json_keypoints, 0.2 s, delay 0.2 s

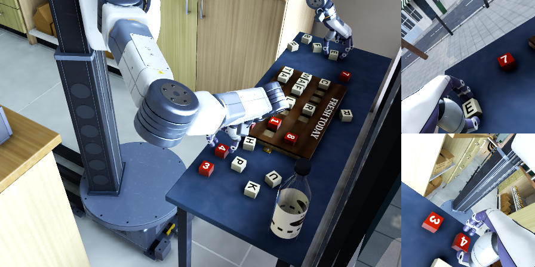R 327 -306 795, 0 0 -100, -87 50 0, 38, tips 15 20 124, 24 74 125, 6 73 125, -10 40 66, -22 39 59. L 753 200 781, 0 0 -100, -96 29 0, 39, tips 15 -20 124, 23 -74 126, 6 -74 125, -10 -40 65, -21 -39 59. Base. Camera 257 -1086 1588, 1 72 -69, 100 1 3
{"right": {"points": [327.4, -306.0, 914.5, 351.9, -320.4, 794.4, 301.8, -291.6, 794.6], "thumb": [15.1, 20.4, 124.1], "index": [23.6, 73.5, 125.1], "middle": [6.0, 72.9, 125.3], "ring": [-9.9, 40.3, 66.3], "little": [-21.6, 39.5, 59.2]}, "left": {"points": [753.7, 200.0, 901.1, 725.3, 208.2, 781.2, 781.4, 191.2, 781.1], "thumb": [15.2, -20.2, 124.3], "index": [23.4, -73.7, 125.5], "middle": [5.8, -74.0, 125.4], "ring": [-9.5, -40.2, 65.5], "little": [-21.0, -39.1, 59.4]}, "base": [0.0, 0.0, 0.000]}

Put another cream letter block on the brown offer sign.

{"right": {"points": [327.1, -305.7, 904.5, 351.8, -320.4, 784.4, 301.5, -291.1, 784.6], "thumb": [15.2, 20.1, 124.2], "index": [23.6, 73.1, 125.2], "middle": [6.0, 72.2, 124.9], "ring": [-9.9, 40.4, 66.4], "little": [-21.7, 39.4, 59.7]}, "left": {"points": [753.6, 200.1, 901.2, 725.3, 208.2, 781.3, 781.3, 191.2, 781.2], "thumb": [15.1, -20.0, 124.3], "index": [23.4, -74.1, 125.6], "middle": [5.8, -73.8, 125.3], "little": [-21.6, -39.3, 59.2]}}
